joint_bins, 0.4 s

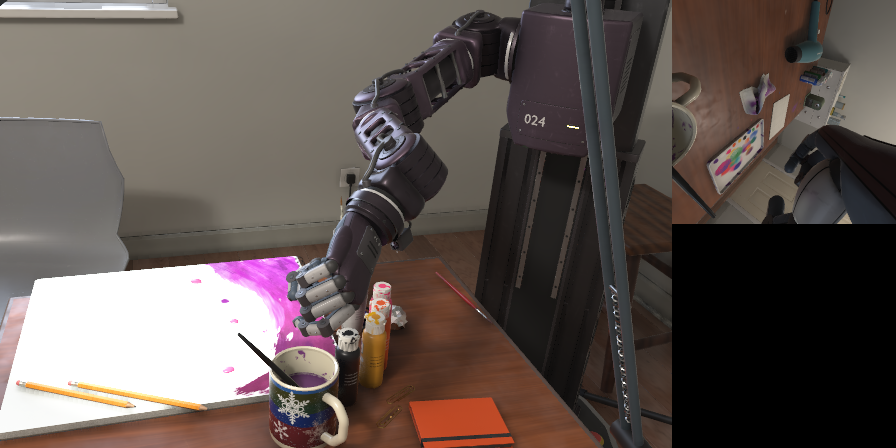R joints 77 10 -69 49 20 -58 -20, 754 -109 204, 51 -70 -51, 73 66 -18, 16, tips 14 20 90, 14 59 92, 6 37 62, -8 34 55, -18 33 50. Torso joints 600. Camera 1224 195 572, -79 -43 -43, -49 87 4

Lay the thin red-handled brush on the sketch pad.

109 172 146 220 179 108 113 52 128 128 128 128 128 128 128 128 128 128 128 128 128 128 128 128
